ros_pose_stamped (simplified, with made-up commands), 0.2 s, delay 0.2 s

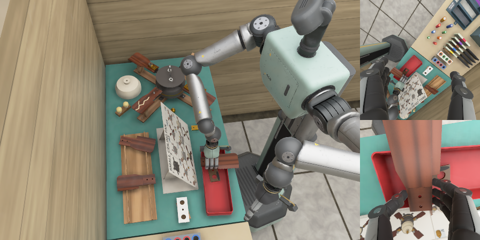R 382 -12 63, 2 9 -100, 32 94 9, 49, tips 0 -35 145, 23 32 147, 0 32 146, -23 32 146. L 407 383 499, 0 0 -100, 94 35 0, 126, tips 0 76 145, 23 -74 147, 0 -74 147, -23 -74 147. Base. Camera 803 628 1565, -21 -52 -83, -93 38 0
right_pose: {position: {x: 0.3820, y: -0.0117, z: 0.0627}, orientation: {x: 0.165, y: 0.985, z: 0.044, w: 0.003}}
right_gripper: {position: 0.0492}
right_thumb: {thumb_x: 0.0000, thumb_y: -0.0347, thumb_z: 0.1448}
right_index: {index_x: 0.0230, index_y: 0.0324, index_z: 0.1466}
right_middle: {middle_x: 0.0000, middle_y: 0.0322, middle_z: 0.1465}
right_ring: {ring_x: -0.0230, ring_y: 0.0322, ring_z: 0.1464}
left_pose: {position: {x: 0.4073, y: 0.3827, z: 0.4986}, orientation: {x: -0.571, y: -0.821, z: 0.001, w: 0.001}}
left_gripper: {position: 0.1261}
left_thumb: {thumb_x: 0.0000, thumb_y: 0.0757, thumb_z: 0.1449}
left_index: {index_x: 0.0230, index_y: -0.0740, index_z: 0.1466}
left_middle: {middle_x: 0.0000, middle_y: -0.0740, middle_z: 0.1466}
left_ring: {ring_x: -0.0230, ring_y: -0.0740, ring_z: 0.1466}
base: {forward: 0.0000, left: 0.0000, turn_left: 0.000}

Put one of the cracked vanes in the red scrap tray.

right_pose: {position: {x: 0.3823, y: -0.0115, z: 0.0751}, orientation: {x: 0.165, y: 0.985, z: 0.044, w: 0.003}}
right_gripper: {position: 0.0342}
right_thumb: {thumb_x: 0.0000, thumb_y: -0.0190, thumb_z: 0.1413}
right_index: {index_x: 0.0230, index_y: 0.0243, index_z: 0.1450}
right_middle: {middle_x: 0.0000, middle_y: 0.0238, middle_z: 0.1450}
right_ring: {ring_x: -0.0230, ring_y: 0.0232, ring_z: 0.1454}
left_pose: {position: {x: 0.4072, y: 0.3826, z: 0.4986}, orientation: {x: -0.571, y: -0.821, z: 0.000, w: 0.001}}
